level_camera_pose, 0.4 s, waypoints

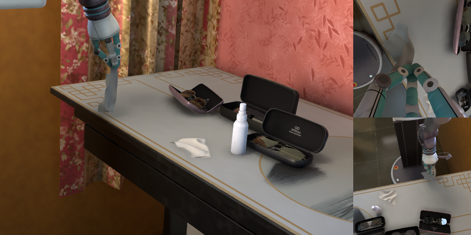R -132 320 1272, 26 93 27, 95 -19 -25, 0, tips 0 -7 125, 4 2 128, -4 2 127. Camera 460, 2 34 94, 100 -6 0
R467580568526593527595481475000t500500500i500500500m500500500

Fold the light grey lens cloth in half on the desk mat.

R467576568526593527595481475006t500511494i485491491m515491491
